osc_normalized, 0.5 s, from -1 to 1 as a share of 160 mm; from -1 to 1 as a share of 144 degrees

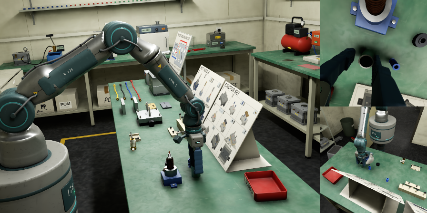R 621 161 36, -1 0 -100, -13 99 0, 48. Base. Camera 475 -1077 684, 2 95 -30, 100 -4 -7

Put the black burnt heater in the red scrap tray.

[-0.007, 0.017, 0.334, 0.000, 0.000, 0.000, -0.06, 0.000, 0.000, 0.000]
